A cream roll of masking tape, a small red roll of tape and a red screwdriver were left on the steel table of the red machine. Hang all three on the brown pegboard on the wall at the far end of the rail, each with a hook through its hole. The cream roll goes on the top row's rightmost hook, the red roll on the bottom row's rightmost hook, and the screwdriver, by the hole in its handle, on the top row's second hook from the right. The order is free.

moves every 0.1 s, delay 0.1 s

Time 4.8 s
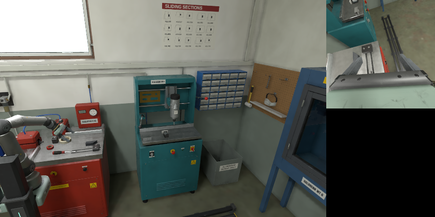C522 R307707585568571517512511401110e255634491

hold
R496502504499498500500
R491504509499494500500
R482509518497488500500
R472514526495481500500
R464518531495477501500
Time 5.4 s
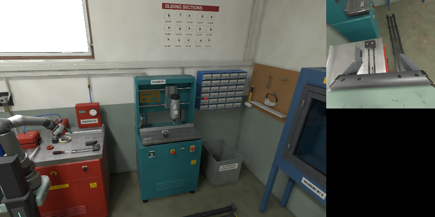C522 R301710591565572523526508404110e255634493

R459520531495476501486
R455521530494474501500
R453521527494474501489
R452521523495475501500
R450522521496474501500
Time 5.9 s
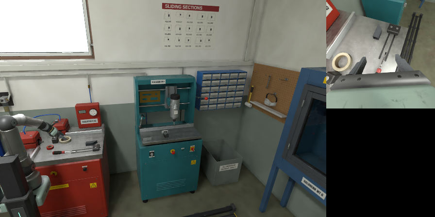C522 R277721606548576543567498426086e256632502

R449523517496474502500
R448522512496475502500
R447521509496475502500
R446521506497475503500
R448520504498476503500
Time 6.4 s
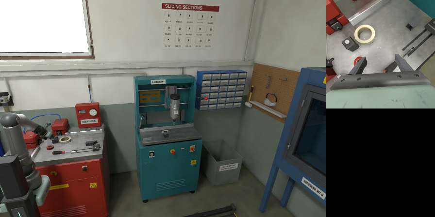C522 R244735614519582555596497472086e254632513

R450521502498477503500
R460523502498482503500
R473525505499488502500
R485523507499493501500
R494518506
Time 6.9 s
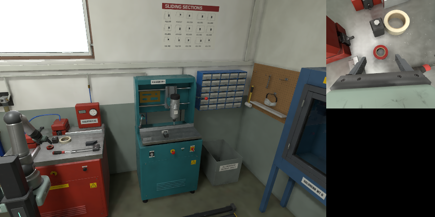C522 R225747616500584555600499501086e249633525

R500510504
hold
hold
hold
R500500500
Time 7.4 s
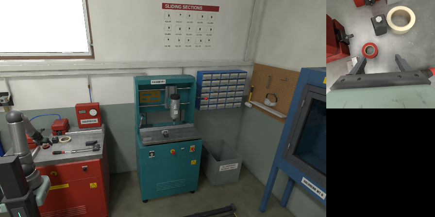C522 R225750617499584555600500501086e248634528

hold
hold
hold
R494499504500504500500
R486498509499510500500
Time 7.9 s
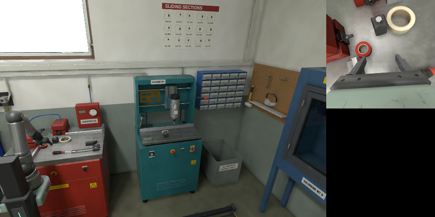C522 R224750618501584555600500499086e248634529

R476499515498516501500
R472501518498518501500
R478510516498514500500
R489519512499508500500
R497523509500504500500
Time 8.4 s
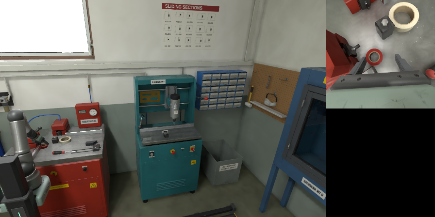C522 R213754626514586550596500473086e239639543

R500523507
R501517505
R503514502
hold
R503513502
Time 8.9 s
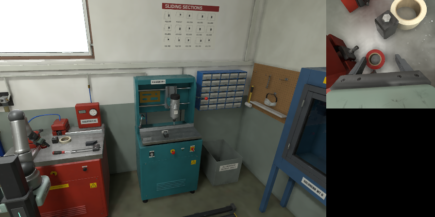C522 R213758628511585551596504472085e236641546

hold
hold
R502504502499500497500
R501497501499500498500
R500493501499497498500
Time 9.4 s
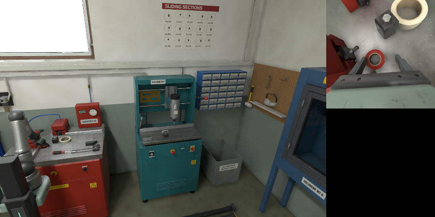C522 R213758628510585552596505473086e237641546

R498491500500492499503
R497495501499487499500
R496499503497484498500
R496500504497483497500
R496501503498485498500
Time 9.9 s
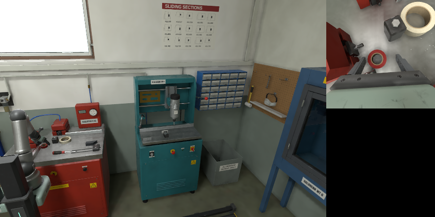C522 R211756629501587550600501497089e242640545

R498507502499491499500
R500513503499496500500
R500514502
R500511502
R499506501
